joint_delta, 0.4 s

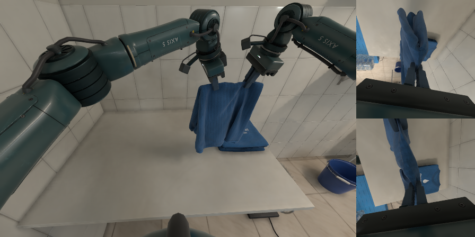R joints 104 41 -78 68 -88 95 -72, 598 -265 1223, 28 16 -95, 94 17 31, 7. L joints 108 -6 -85 51 -84 75 -25, 575 -137 1224, 32 -36 -87, 95 15 29, 6. Torso joints 462. Base. Head 0 36. Camera 117 0 1406, 81 0 -59, 0 -100 0

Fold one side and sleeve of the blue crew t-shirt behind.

R500500500500500500500501 L500500500500500500501499 E501500
